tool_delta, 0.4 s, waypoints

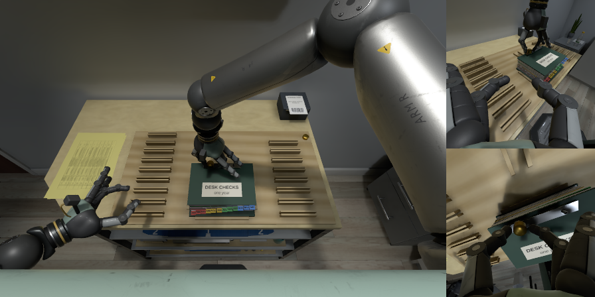R -42 614 369, 0 100 0, 95 0 -31, 29, tips 0 -24 145, 23 99 132, 0 22 147, -23 100 131. L -260 551 222, 69 30 66, 69 0 -72, 38, tips 0 29 144, 23 -101 130, 0 -27 147, -23 -102 129. Base. Head 0 55. Camera 723, 0 82 57, 100 0 0

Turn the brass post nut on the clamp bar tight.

R500500500500500536478t500507500i500503497m500493500r500502498 L500500501499500501499t500500500i500498499m500500500r500500500 B500500500
